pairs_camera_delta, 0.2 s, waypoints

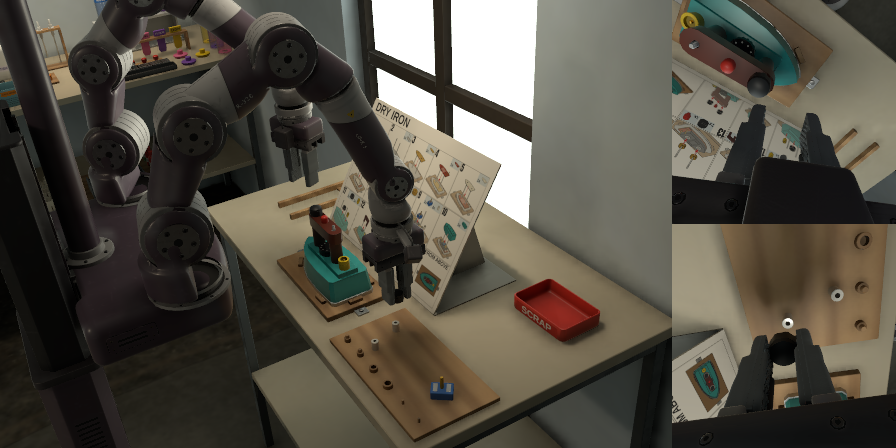R 104 118 1265, 9 85 51, -87 32 -37, 23. L -63 -92 1417, 10 85 51, -77 -26 59, 33. Base. Camera 1664, -10 -86 -51

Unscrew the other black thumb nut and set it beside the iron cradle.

R: position x=+34 y=+62 z=-12 rotation rx=+0.9 ry=+13.0 rz=+7.1 grip=-23 | L: position x=+17 y=+23 z=-20 rotation rx=-0.3 ry=-0.2 rz=-0.2 | base forward=-1 left=+0 turn_left=+0.0
